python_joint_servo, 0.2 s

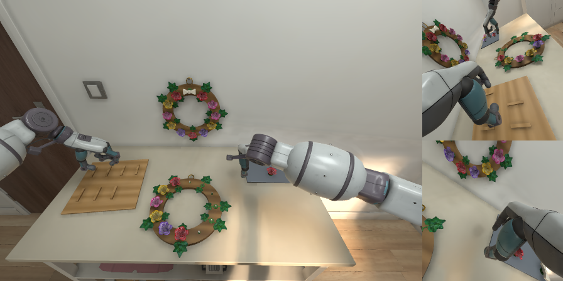R joints 80 45 -74 109 31 -73 68, 738 -141 89, 5 0 -100, 100 -2 5, 32, tips 22 21 153, 21 95 154, 9 54 93. L joints 68 65 -45 87 104 -72 -60, 694 439 143, 0 0 -100, -35 94 0, 31, tips 24 -23 135, 24 -93 136, 8 -55 93. Torso joints 491. Base. Head 0 38. Camera 195 0 669, 79 0 -62, 0 -100 0
right.servo_j([1.391, 0.792, -1.288, 1.911, 0.534, -1.274, 1.180])
right.gripper.move(0.032)
right.move_thumb(0.022, 0.021, 0.153)
right.move_index(0.021, 0.095, 0.154)
right.move_middle(0.009, 0.054, 0.093)
left.servo_j([1.179, 1.126, -0.792, 1.510, 1.810, -1.257, -1.041])
left.gripper.move(0.031)
left.move_thumb(0.024, -0.023, 0.135)
left.move_index(0.024, -0.093, 0.136)
left.move_middle(0.008, -0.055, 0.093)
torso.move(0.491)
base.move(0.000, 0.000, 0.000)
head.move(0.000, 0.665)

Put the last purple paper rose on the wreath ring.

right.servo_j([1.415, 0.801, -1.266, 1.776, 0.606, -1.203, 1.096])
right.gripper.move(0.033)
left.servo_j([1.178, 1.126, -0.792, 1.509, 1.810, -1.257, -1.042])
left.gripper.move(0.030)
